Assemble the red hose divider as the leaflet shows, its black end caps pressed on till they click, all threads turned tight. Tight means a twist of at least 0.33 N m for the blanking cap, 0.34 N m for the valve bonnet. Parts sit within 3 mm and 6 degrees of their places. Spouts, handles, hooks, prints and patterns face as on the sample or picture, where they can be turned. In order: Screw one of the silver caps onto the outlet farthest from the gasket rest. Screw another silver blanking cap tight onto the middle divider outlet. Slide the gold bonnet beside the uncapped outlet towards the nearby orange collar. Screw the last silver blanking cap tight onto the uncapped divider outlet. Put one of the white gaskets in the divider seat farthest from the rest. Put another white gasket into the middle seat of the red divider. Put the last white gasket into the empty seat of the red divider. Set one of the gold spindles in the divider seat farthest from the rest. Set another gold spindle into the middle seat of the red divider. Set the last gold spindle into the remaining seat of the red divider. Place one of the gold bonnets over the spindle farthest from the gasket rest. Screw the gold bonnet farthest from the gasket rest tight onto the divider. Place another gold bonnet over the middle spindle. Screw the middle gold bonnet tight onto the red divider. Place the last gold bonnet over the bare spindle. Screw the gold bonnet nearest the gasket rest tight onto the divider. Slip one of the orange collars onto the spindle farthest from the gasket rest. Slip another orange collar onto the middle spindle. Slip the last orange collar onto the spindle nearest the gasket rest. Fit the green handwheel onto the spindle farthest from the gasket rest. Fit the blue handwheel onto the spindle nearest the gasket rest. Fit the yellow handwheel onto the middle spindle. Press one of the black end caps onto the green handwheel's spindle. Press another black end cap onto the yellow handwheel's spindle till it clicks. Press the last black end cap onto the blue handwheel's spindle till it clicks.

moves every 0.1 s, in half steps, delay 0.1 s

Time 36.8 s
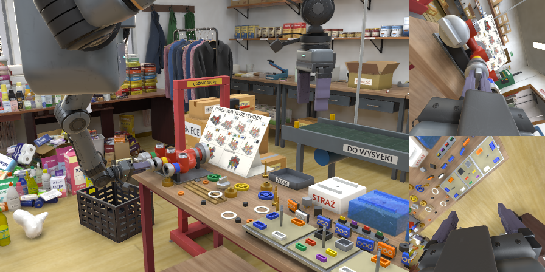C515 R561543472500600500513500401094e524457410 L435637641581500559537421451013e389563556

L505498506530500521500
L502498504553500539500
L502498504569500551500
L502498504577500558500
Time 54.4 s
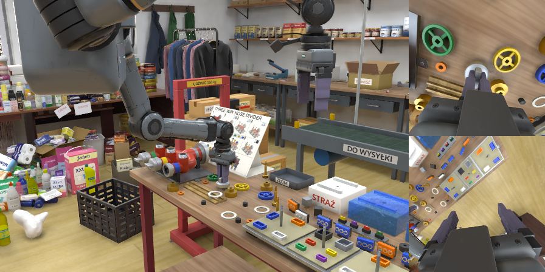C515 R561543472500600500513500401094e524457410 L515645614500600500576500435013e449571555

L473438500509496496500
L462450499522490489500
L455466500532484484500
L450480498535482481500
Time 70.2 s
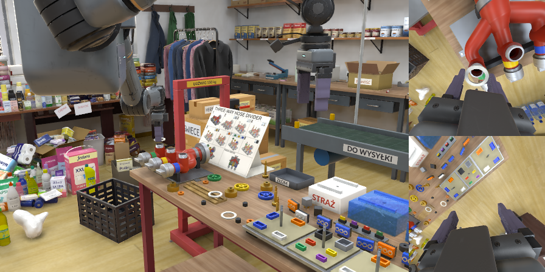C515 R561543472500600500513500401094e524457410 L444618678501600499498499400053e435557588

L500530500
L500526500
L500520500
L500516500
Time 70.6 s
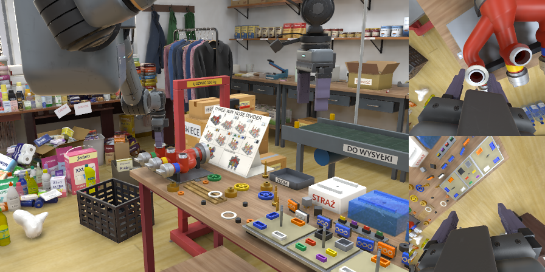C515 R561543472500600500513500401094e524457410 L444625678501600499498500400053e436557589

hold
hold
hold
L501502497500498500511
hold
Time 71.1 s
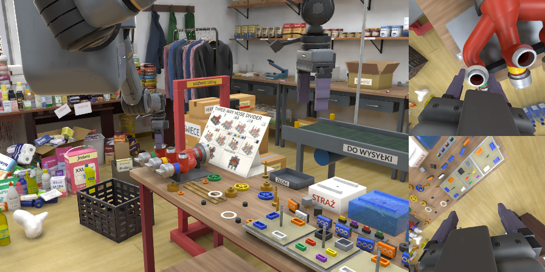C515 R561543472500600500513500401094e524457410 L444626678501600500498500400053e436556589

hold
L500502500
hold
hold
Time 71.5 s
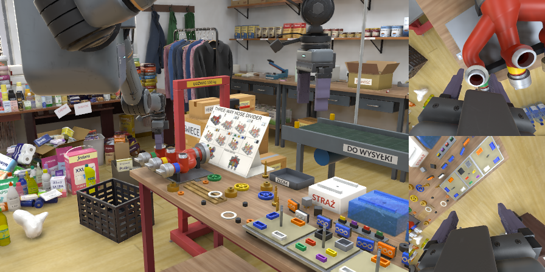C515 R561543472500600500513500401094e524457410 L444627678501600500499500400064e436557589

L501492502
L500482500
L504464494
L508442485
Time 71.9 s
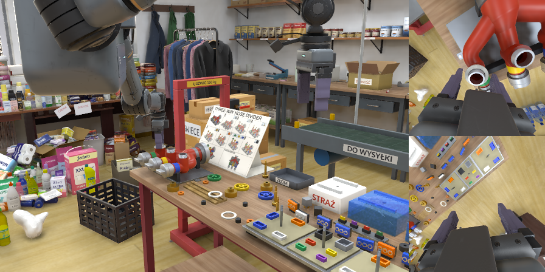C515 R561543472500600500513500401094e524457410 L444625678501600500499500400064e436557589

L522440463500504500500
L540460431500510500500
L552486407498516501503
L557504398498524501500
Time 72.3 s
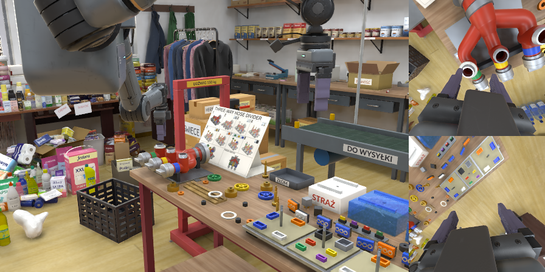C515 R561543472500600500513500401094e524457410 L449613670501600501495501400064e436563580

L560514399499532498500
L560518399499534498500e496530419
L559518398498532501500e489524423
L559516398498532501500
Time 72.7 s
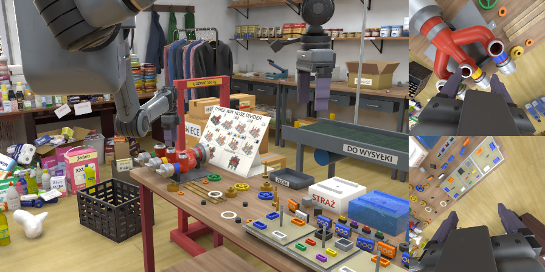C515 R561543472500600500513500401094e524457410 L462615647501600500473500404067e436572561

L558516400500532500500
L558516400500532500500
L558516400499532498500
L558516400499532498500
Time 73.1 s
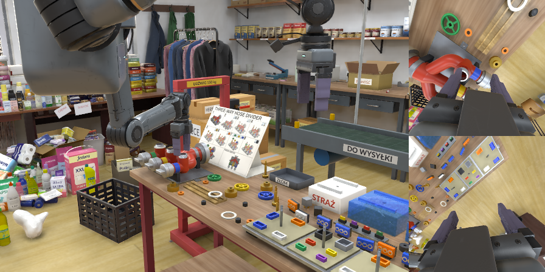C515 R561543472500600500513500401094e524457410 L475619624500600500450500413067e432575545

L558516400500532500500
L558516400500532500500
L559514402497532499500
L559514402497532499500
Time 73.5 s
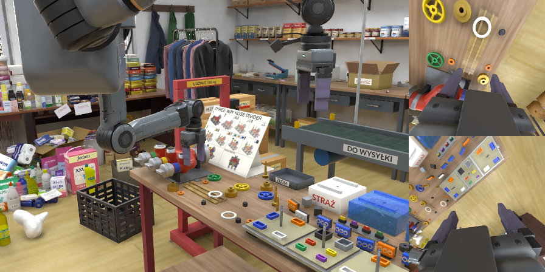C515 R561543472500600500513500401094e524457410 L488622602500600501430501428067e427576534

L559516402500532500500
L557516398500532500500
L558514400500532500500
L558516400500532500500
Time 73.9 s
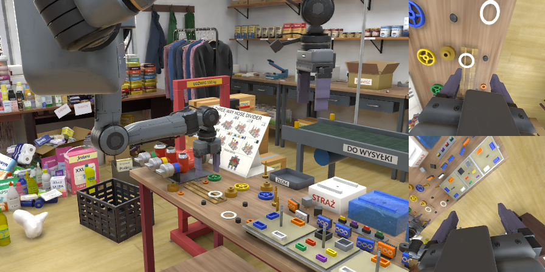C515 R561543472500600500513500401094e524457410 L501625579500600500415500448067e424575532

L556524406497528499500
L555536408497524499500
L544550427500516500500
L527564455
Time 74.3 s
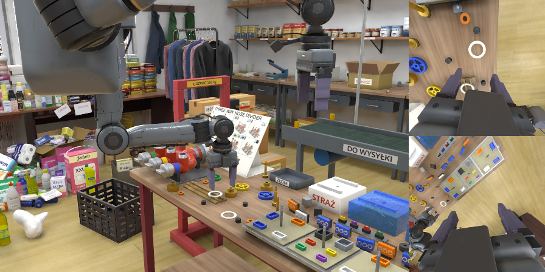C515 R561543472500600500513500401094e524457410 L513631557500600500405500468067e426576534

L513562480
L505546493499500498500
L502524499
hold
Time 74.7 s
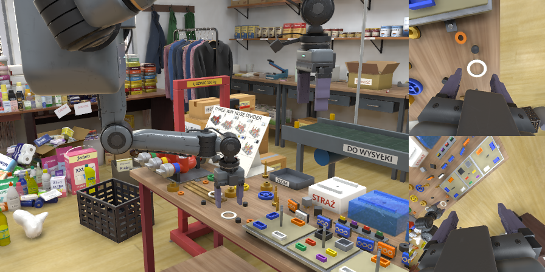C515 R561543472500600500513500401094e524457410 L517644551500600500404500471067e429576537

L499502503
hold
L500500500
L500504500
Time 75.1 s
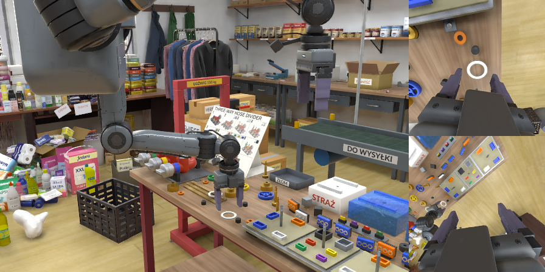C515 R561543472500600500513500401094e524457410 L517645551500600500404500471067e429576536

L500512500
L500522500
L500528500
L500530500
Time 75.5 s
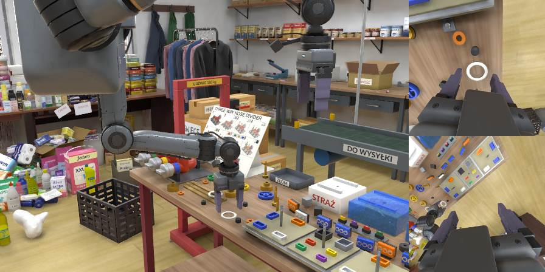C515 R561543472500600500513500401094e524457410 L517648551500600500404500471067e429576537

L500524500
L500514500
hold
hold
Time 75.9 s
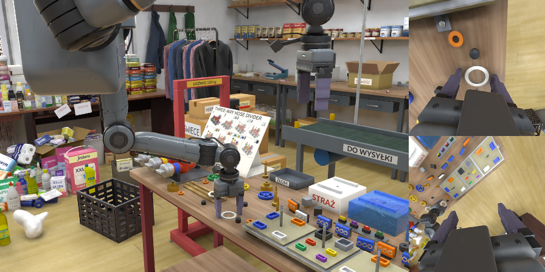C515 R561543472500600500513500401094e524457410 L517653551500600500404500471067e430576538

L500500500500500500460
L500500500500500500460
L500500500500500500460
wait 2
L500500500500500500460
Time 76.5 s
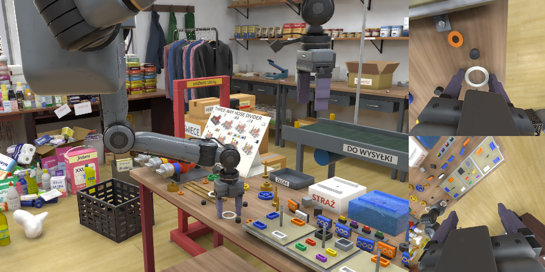C515 R561543472500600500513500401094e524457410 L517653551500600500404500471053e430576538

L500500500500500500490
L500500500500500500490
L500500500500500500490
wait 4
L500486500
L499470503
L492448515
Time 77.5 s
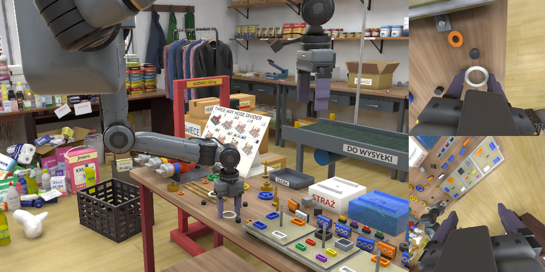C515 R561543472500600500513500401094e524457410 L517652551500600500404500471052e430576537

L481432534500498500500
L466436561500488500500
L451448586498478501500
L445460601499470503500
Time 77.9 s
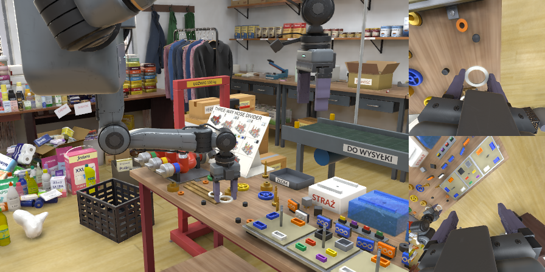C515 R561543472500600500513500401094e524457410 L513638559501600500406501467052e426576535

L442468604501466502500
L443470606503466501500e499500503
L443472606501466502500e505500511
L443472606500464500500
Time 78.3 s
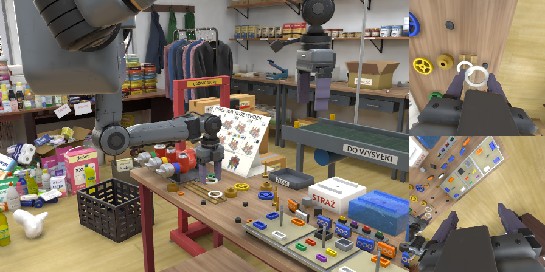C515 R561543472500600500513500401094e524457410 L500630581500600500416500445052e425576531

L444470608502464499500
L443470606501466502500
L443470606501466502500
L446470607503466501500
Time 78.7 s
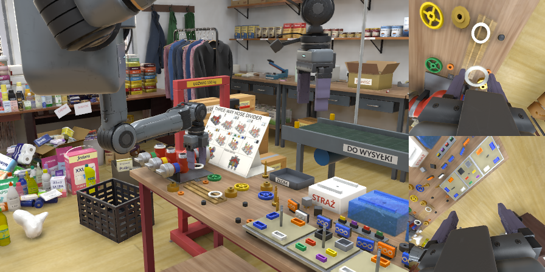C515 R561543472500600500513500401094e524457410 L487624605500600499434500425052e430576536

L443472606501466502500
L443470606500466500500
L443470606500466500500
L444472603501466502500
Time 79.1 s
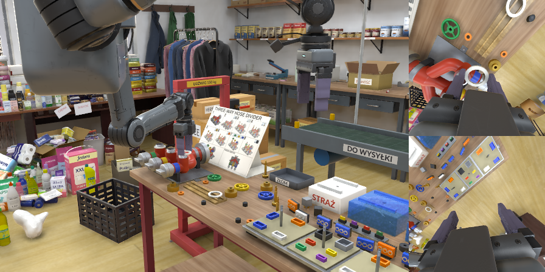C515 R561543472500600500513500401094e524457410 L475617629500600499456500410052e435574549

L444474603501468502500
L448484593502482499500
L457498577502494499500
L476514545
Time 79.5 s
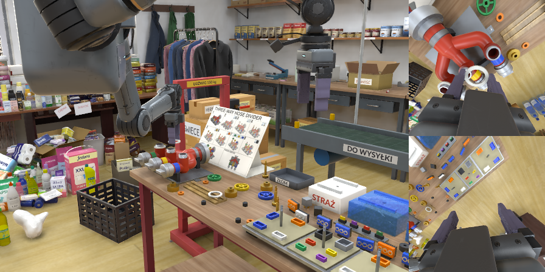C515 R561543472500600500513500401094e524457410 L462612652500600499477500403052e437570566

L490522521
L497516504
hold
hold
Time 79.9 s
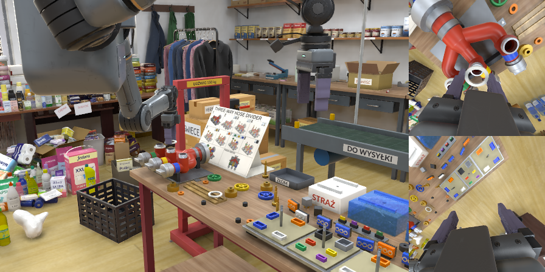C515 R561543472500600500513500401094e524457410 L459615658500600500477500403052e437568570

L502510499
L501520497
L499528498
L498534501
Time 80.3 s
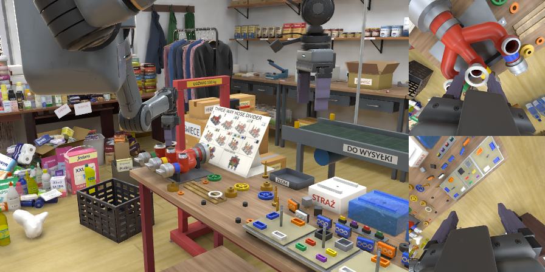C515 R561543472500600500513500401094e524457410 L459617658500600500477500403052e437568570

L500532500
L502526499
L500522500
L500516500
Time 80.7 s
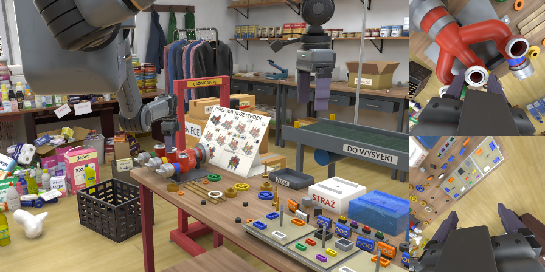C515 R561543472500600500513500401094e524457410 L459624658500600500477500403052e438568570

L500508500
hold
hold
L500502500500500500511
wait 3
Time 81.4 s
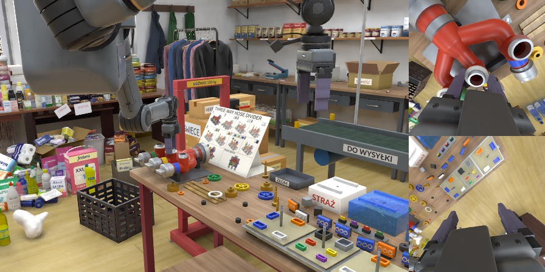C515 R561543472500600500513500401094e524457410 L459626658500600500477500403052e438568570

hold
hold
L500494500
L499482498
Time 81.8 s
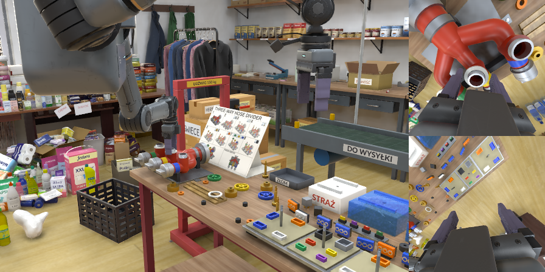C515 R561543472500600500513500401094e524457410 L459627658500600500477500403063e438568570

L508470485
L523462466
L542468439500504500504
L555484417498510501500
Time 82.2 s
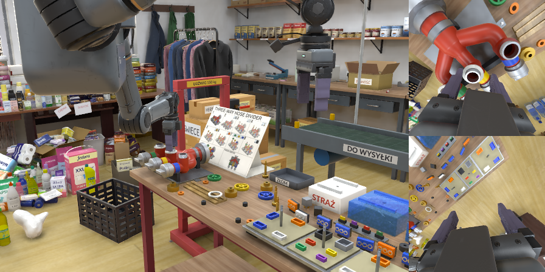C515 R561543472500600500513500401094e524457410 L461620654500600500477500403063e437569567

L562498405498516501500
L566502403500518500500
L566502403500518500500
L566502403497518499500e483510452
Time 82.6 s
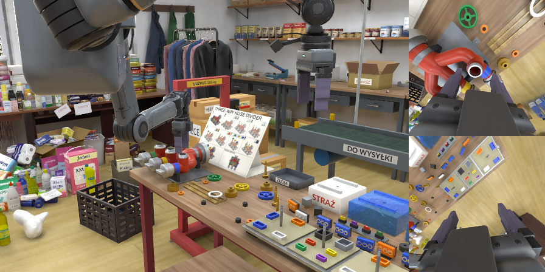C515 R561543472500600500513500401094e524457410 L475618634500600500467500406067e436574553

L566504403497518499500e482508460
L566504403500516500500e486504462
L564504404500516500500e489502468
L565506406497518499500
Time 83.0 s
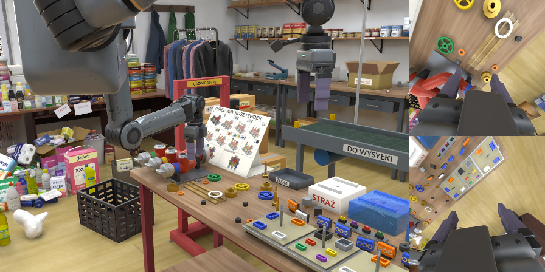C515 R561543472500600500513500401094e524457410 L489619612500600500455500411067e432575543

L561524412497518499500
L551552423499518498500
L533574446500514500500
L516580474500508500500
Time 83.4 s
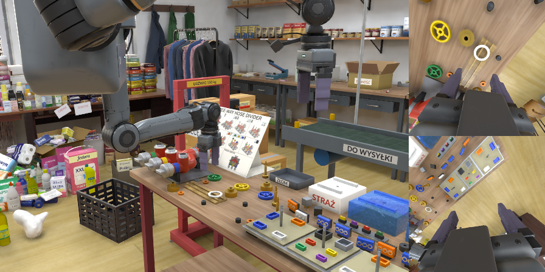C515 R561543472500600500513500401094e524457410 L503625593500600500443500418067e431576538

L505568493
L501546497
L500524500
L501508502
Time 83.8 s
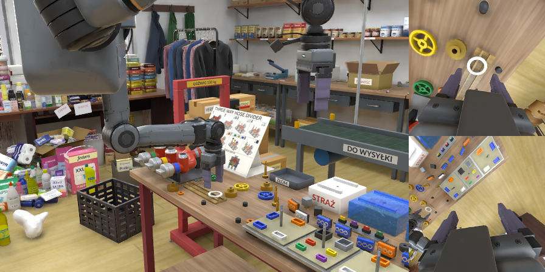C515 R561543472500600500513500401094e524457410 L505640589500600500440499420067e431576537

hold
hold
L500508500
L500518500
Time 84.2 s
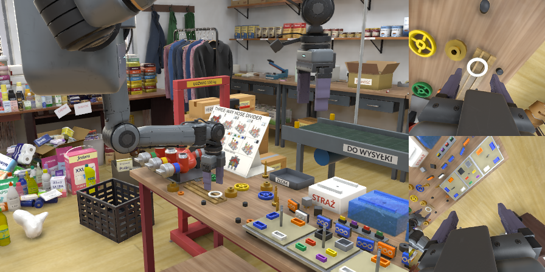C515 R561543472500600500513500401094e524457410 L505641589500600500440500420067e432576537

L500526500499500498500
L500530500
L500526500
L501516502
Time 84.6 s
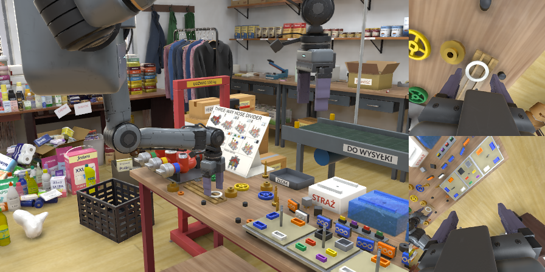C515 R561543472500600500513500401094e524457410 L505647589500600499440499420067e433576537

L501508502
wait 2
L500500500500500500460
L500500500500500500460
L500502500500500500460
hold
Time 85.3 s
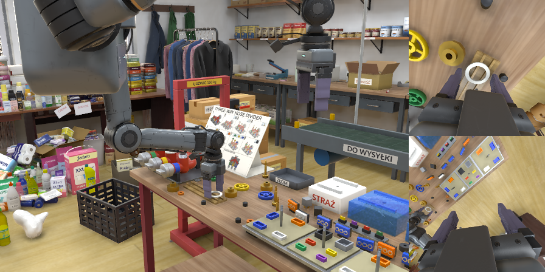C515 R561543472500600500513500401094e524457410 L505649589501600499440500420067e433576537

hold
L500498500500500500460
L500498500500500500490
L499500498500500500490
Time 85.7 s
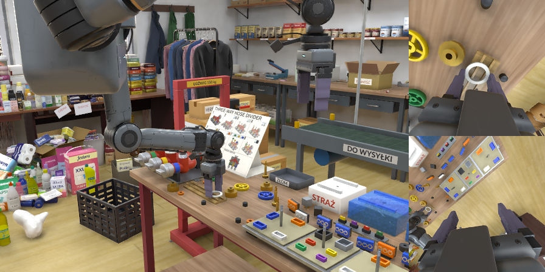C515 R561543472500600500513500401094e524457410 L505649589501600499440500420052e433576537

L499502498500500500490
L500500500
hold
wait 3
L498490501
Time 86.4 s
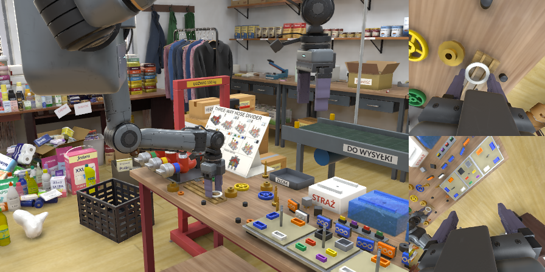C515 R561543472500600500513500401094e524457410 L505649589501600499440500420052e433576537

L496476506
L486460520500498500500
L475448539500494500500
L460444560500484500500
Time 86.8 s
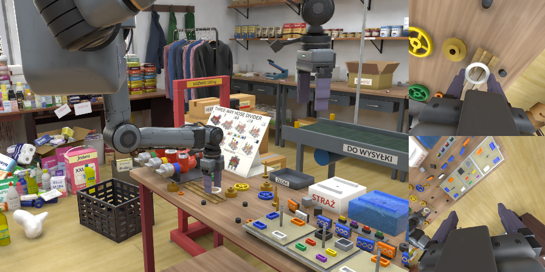C515 R561543472500600500513500401094e524457410 L503643591501600499440500420052e432576537

L449442574501474502500
L446442580501470502500
L445444583500470500500
L444446581498470501500
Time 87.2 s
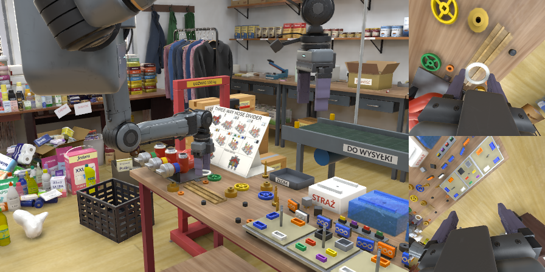C515 R561543472500600500513500401094e524457410 L493630607501600500455500411052e432576539

L444446581499470503500
L445444583501470502500
L446448580501472502500
L450464571501480502500
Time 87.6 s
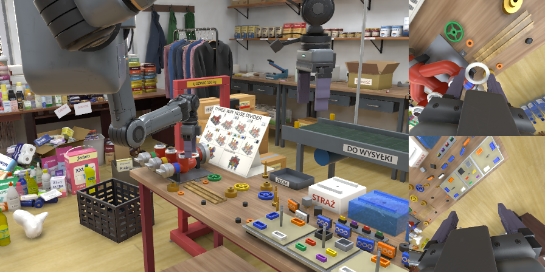C515 R561543472500600500513500401094e524457410 L481618625501600499477499403052e435575547

L458482561500488500500
L476502537
L491516513
L498514501
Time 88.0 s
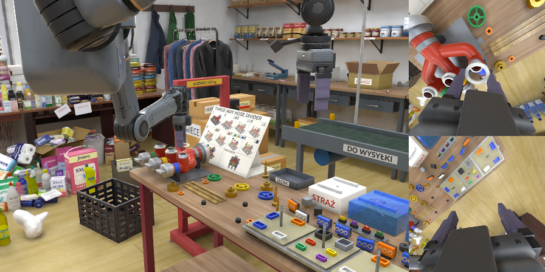C515 R561543472500600500513500401094e524457410 L472613638501600499488499401052e437573556

hold
L500500500
hold
L500502500
